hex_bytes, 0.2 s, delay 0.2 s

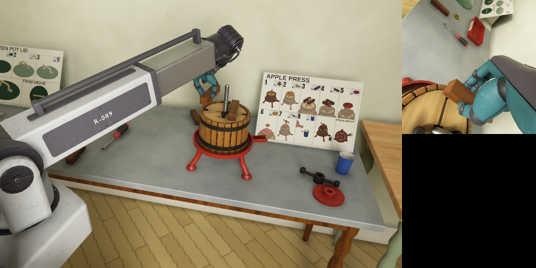R 35 475 1021, 22 97 13, -86 13 50, 22, tips 14 27 121, 23 64 123, 6 65 123, -8 28 65, -17 31 57. Base. Camera 771, 2 53 84, 100 -3 0

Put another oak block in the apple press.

85675B82B7CB84A6B0EA8800800800800800800800800800800800800800800800800800800
